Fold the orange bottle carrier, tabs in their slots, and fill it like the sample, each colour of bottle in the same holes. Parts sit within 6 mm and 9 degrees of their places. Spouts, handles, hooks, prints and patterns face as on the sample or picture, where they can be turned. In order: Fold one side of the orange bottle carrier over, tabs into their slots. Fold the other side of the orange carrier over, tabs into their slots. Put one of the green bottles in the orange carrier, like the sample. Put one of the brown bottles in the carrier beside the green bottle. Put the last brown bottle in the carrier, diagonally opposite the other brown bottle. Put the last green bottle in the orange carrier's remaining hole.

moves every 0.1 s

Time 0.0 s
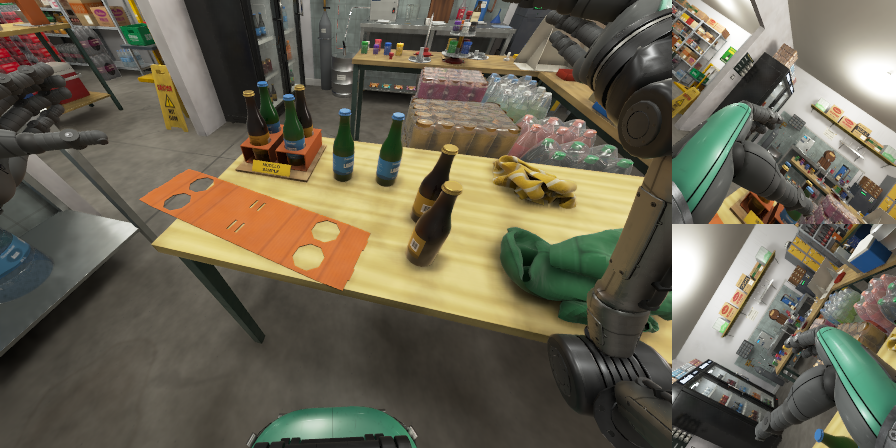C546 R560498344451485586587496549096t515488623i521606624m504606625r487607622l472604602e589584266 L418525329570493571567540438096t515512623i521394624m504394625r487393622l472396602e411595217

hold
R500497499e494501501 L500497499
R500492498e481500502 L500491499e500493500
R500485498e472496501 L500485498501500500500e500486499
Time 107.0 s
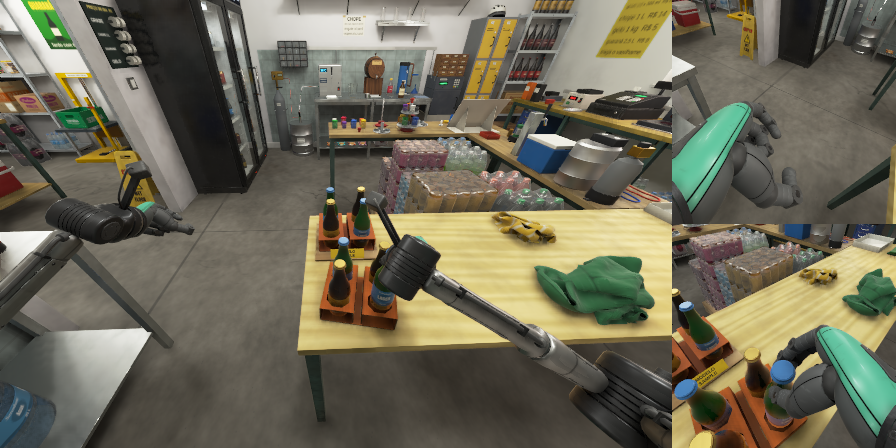C536 R531587340473582551588500548021t515529624i524563625m505568624r490543556l478541551e593583272 L408583365542577549576500435025t517481606i517425607m506456574r490460566l479461559e385574247

R500499499
R500501499
R500503499
R500506500
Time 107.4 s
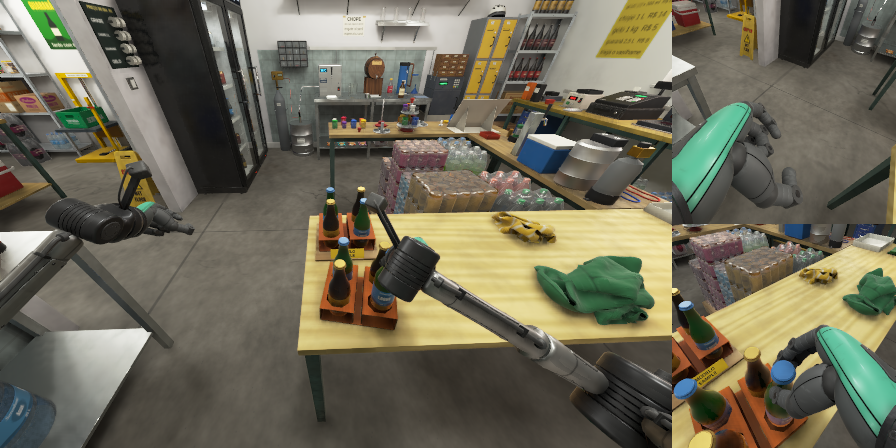C536 R531588340473582551588500548021t515529624i524563625m505568624r490543556l478541551e593583272 L408583365542577549576500435025t517481606i517425607m506456574r490460566l479461559e385574247

R500507499
R501507499
hold
hold
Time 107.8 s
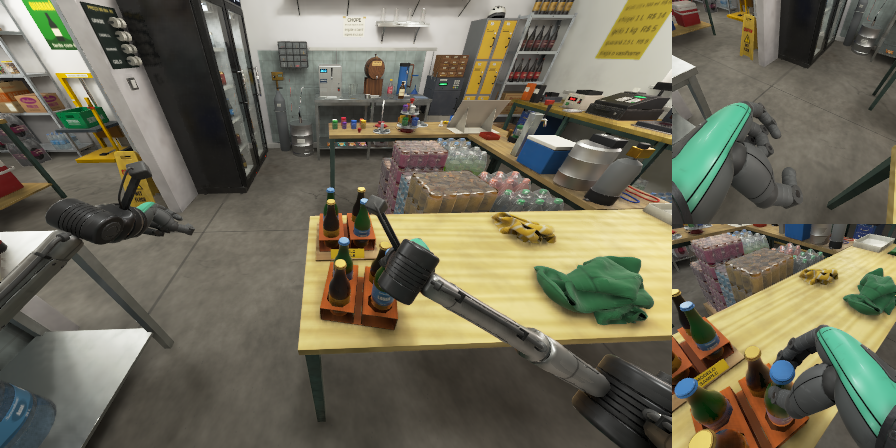C536 R531589340473581552588499548021t516529624i525562625m505568624r490543556l478541551e594584272 L409583365542577549576500435025t517481606i517425607m506456574r490460566l479461559e386574247

R501503500
R500501499
R499499499
R499497499
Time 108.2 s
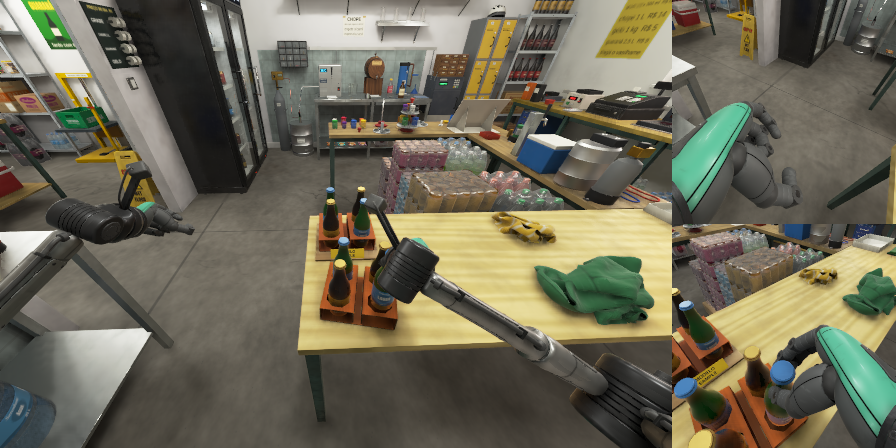C536 R531588340473582551588500548021t515529624i525562625m505568624r490543556l478541551e593584272 L408583365542577549576500435025t517481606i517425607m506456574r490460566l479461559e386574247

R499497499
hold
hold
hold
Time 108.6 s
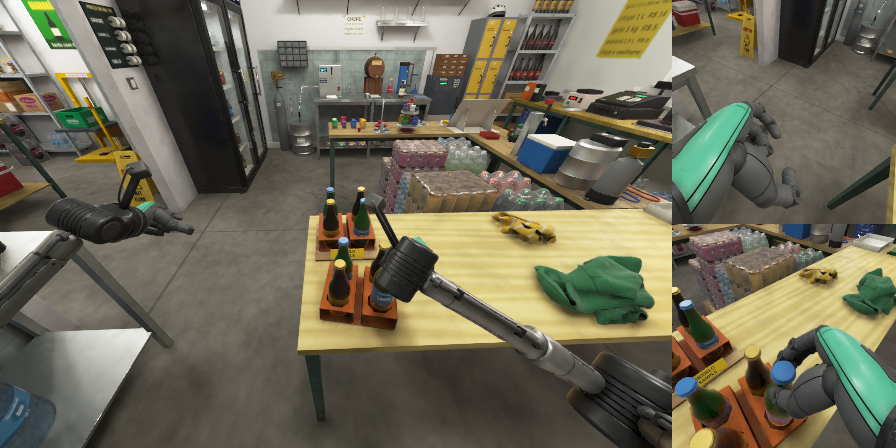C536 R531588340473582551588500548021t515529624i524562625m505568624r490543556l478541551e593584272 L408583365542577549576500435025t517481606i517425607m506456574r490460566l479461559e385574247

hold
R499498499
R499497498
R499497498
R499498498
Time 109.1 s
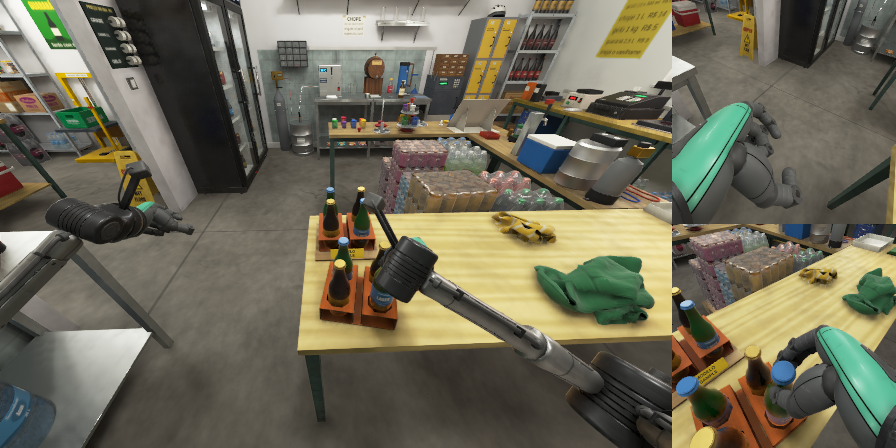C536 R530588339473582551588500547021t515529624i524562625m505568624r490543556l478541551e592584272 L408583365542577549576500435025t517481606i517425607m506456574r490460566l479461559e385574247

R499500499
R499501499e501498502
R500503499
R501504499
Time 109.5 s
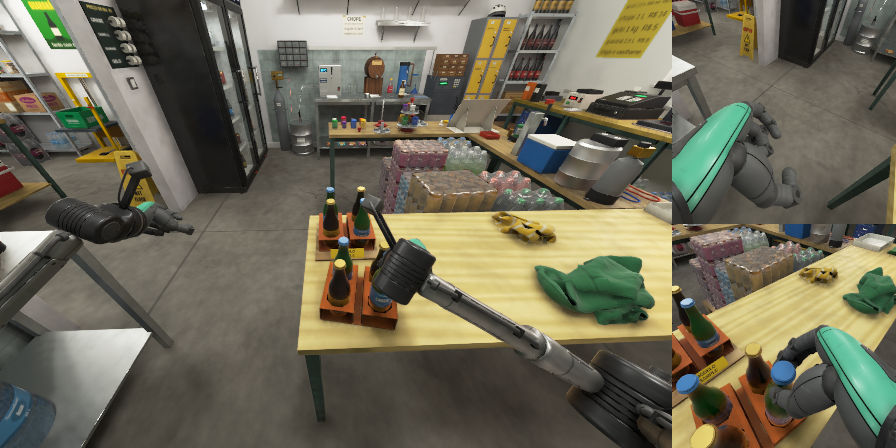C536 R530589339473582550588500548021t515529624i524562625m505568624r490543556l478541551e593583272 L408583365542577549576500435025t517481606i517425607m506456574r490460566l479461559e385574247

hold
hold
hold
R500508500t504533486i496480492m501485494
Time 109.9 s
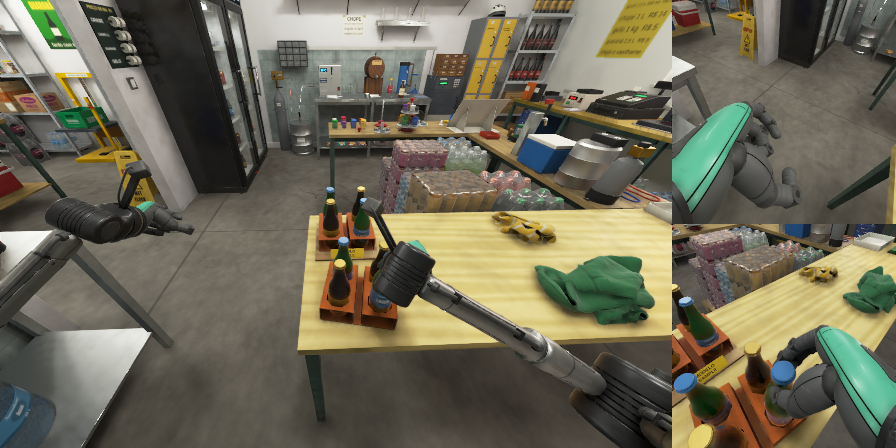C536 R530590339473582551588500548021t515529624i524562625m505568624r490543556l478541551e593584272 L408583365542577549576500435025t517481606i517425607m506456574r490460566l479461559e385574247

R499518501499500500500
R499522502
R500520501499500499500
R501517501
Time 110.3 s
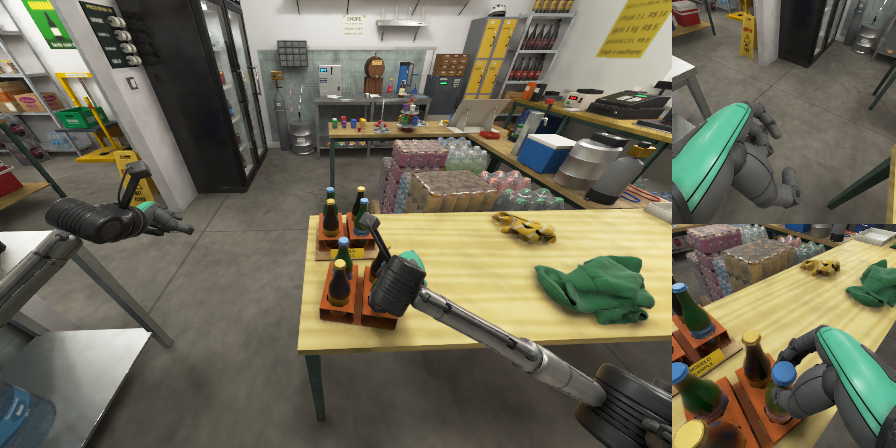C536 R530597340473583550588500548021t513529624i523562625m507568625r490543556l478541551e593586269 L408583365542577549576500435025t517481606i517425607m506456574r490460566l479461559e385574247

R500512500
R500506499e502499499
R500502499t507533486m499485494e502498501
hold
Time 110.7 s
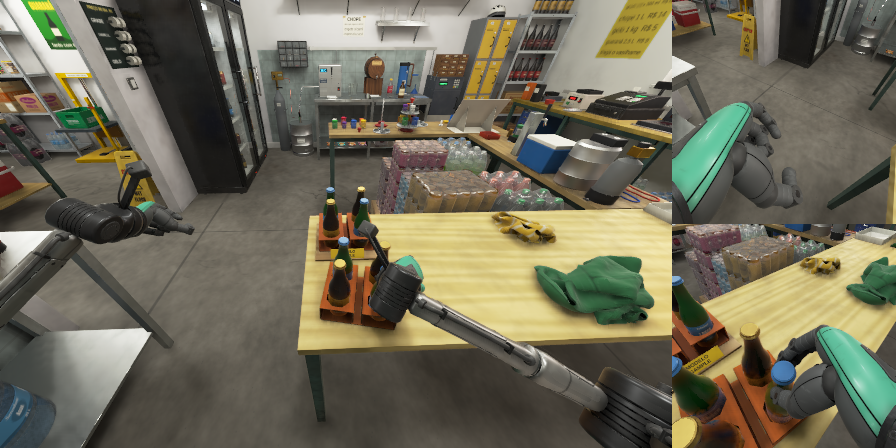C536 R530602340473583550588500547021t514529624i523563625m507568625r490543556l478541551e594586268 L408583365542577549576500435025t517481606i517425607m506456574r490460566l479461559e385574247

hold
Rt503517495i498490497m500492498
R499501499t499500500i500499500m501500500
Rt500499500i500501500m500501500
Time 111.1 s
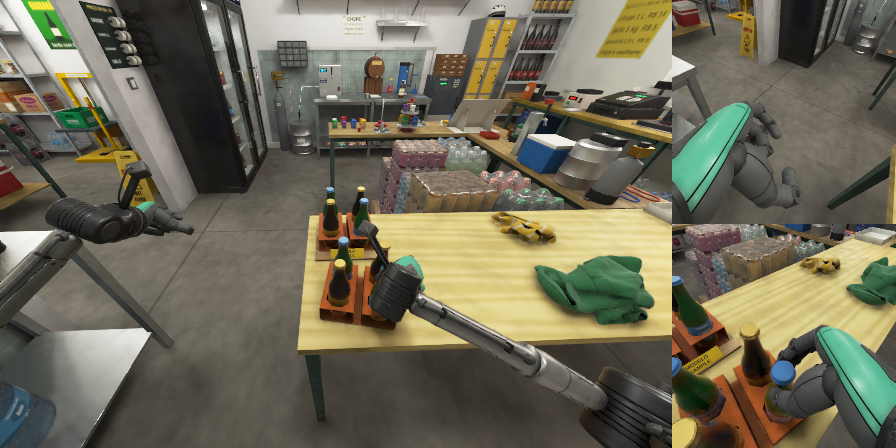C536 R530602340473583550588500547023t514528624i524564626m507569625r490543556l478541551e594586268 L408583365542577549576500435025t517481606i517425607m506456574r490460566l479461559e385574247

Rt500499500i500501500m500501500
Rt500499500i500502500m500502500
R500499499t500498500i499502500m500502500
R501492497t500491500i499510499m500509500r500498504l500500502
R503481495t501486500i500516499m499516500l500499503
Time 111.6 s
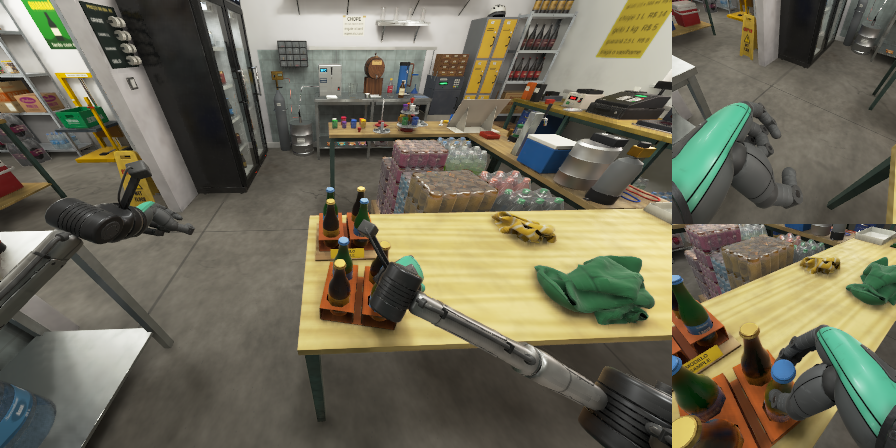C536 R530601340473583549588500548032t514524624i523569626m507574625r490542557l478541551e594586268 L408583365542577549576500435025t517481606i517425607m506456574r490460566l479461559e385574247

R505469493500498500500t501486500i500517499m499515500r500498507l501498506
R508462493500495500500i500509500m500506500l500499504e510488506
R522466501500489500500i500502500m500499500r500500504l500500503e529478494
R537476508500483500500m500496500r500500502l500500502e549468474
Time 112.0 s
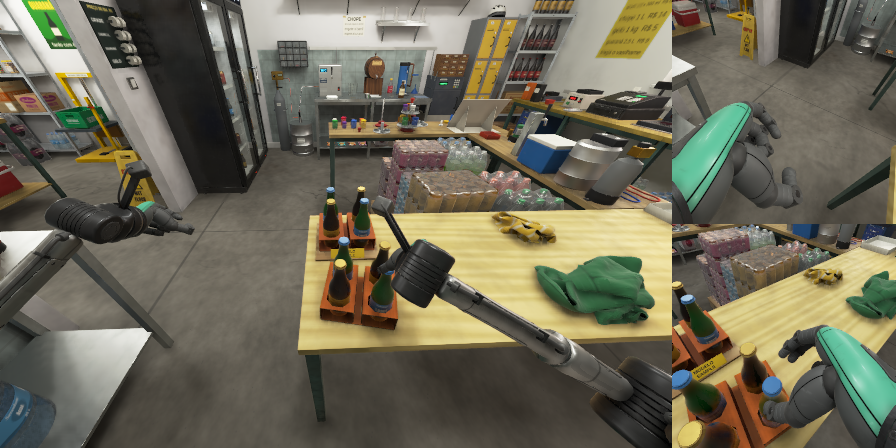C536 R533588337471583548585500552060t515511624i523585625m506587625r490540563l478540556e600580269 L409583365542577549576500435025t517481606i517425607m506456574r490460566l479461559e386574247

R547486512501480501500r500500502e559456458
R550491513501480501500m500498500l500500502e557443452
R546493512501482501500e546435456
R539494511501484500500l501500501e533428465
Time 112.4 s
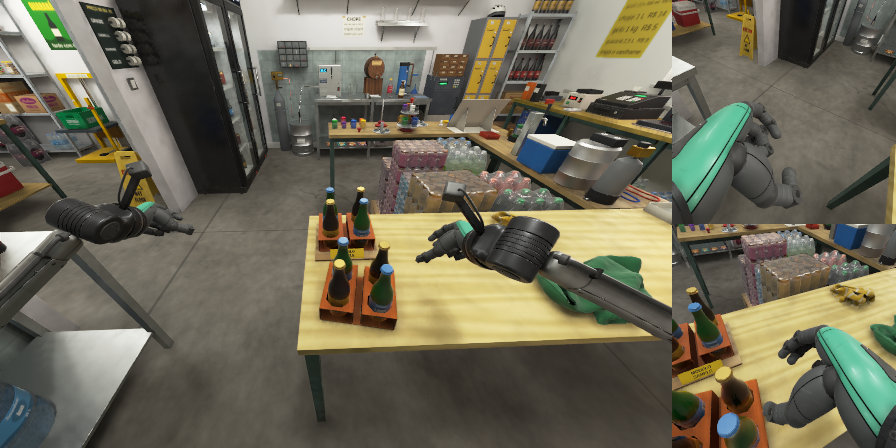C536 R554582343457582537565500576058t515510624i523584625m506584625r490541566l478540559e622558250 L408583365542577549576500435025t517481606i517425607m506456574r490460566l479461559e385574247

R531496510500487500500e522429474
R525495508500490501500
R515497505500494501500
hold
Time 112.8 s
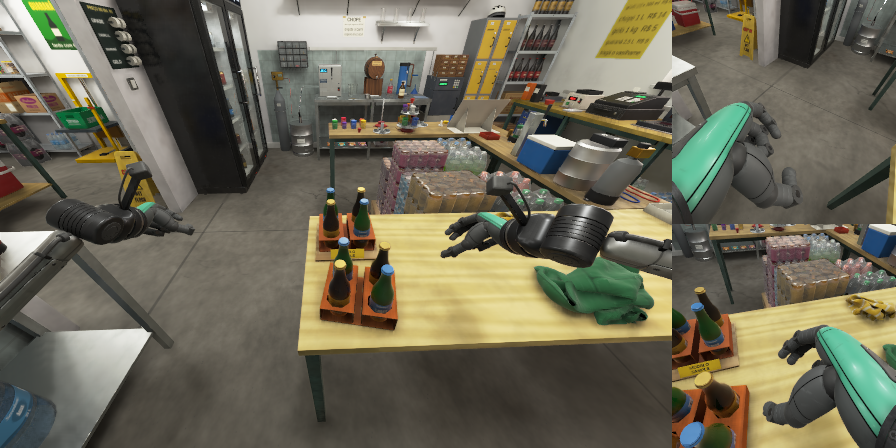C536 R565581345451582530552500585058t515510624i523584625m506583625r490541566l479540559e628533243 L408584365542577549576500435025t517481606i517425607m506456574r490460566l479461559e386574247

hold
hold
hold
hold
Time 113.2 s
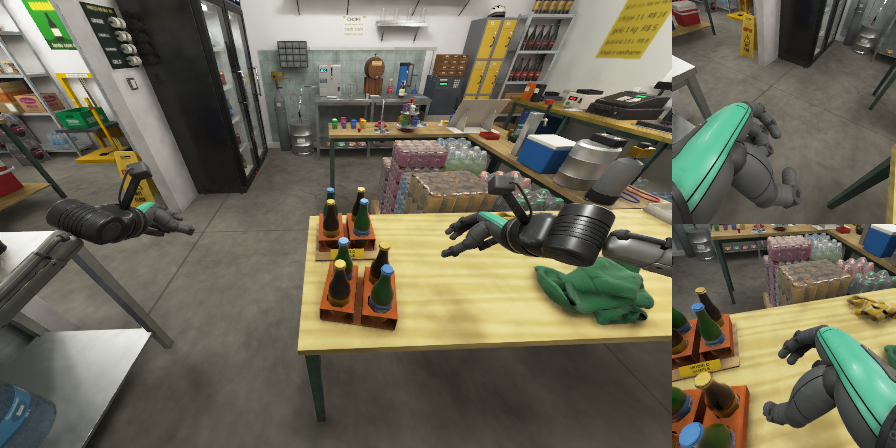C536 R565581345451582530552500585058t515510624i523584625m506583625r490541566l479540559e628533243 L408584365542577549576500435025t517481606i517425607m506456574r490460566l479461559e385574247

hold
hold
hold
hold
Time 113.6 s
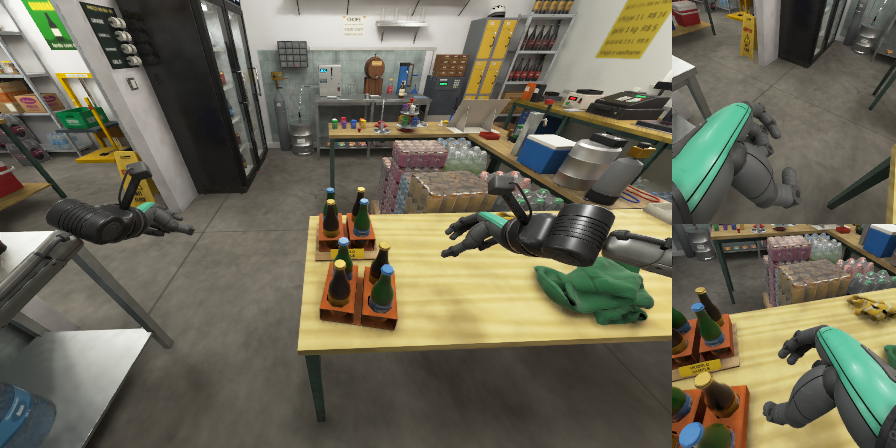C536 R565581345451582530552500585058t515510624i523584625m506583625r490541566l479540559e628533243 L408584365542577549576500435025t517481606i517425607m506456574r490460566l479461559e385574247

done
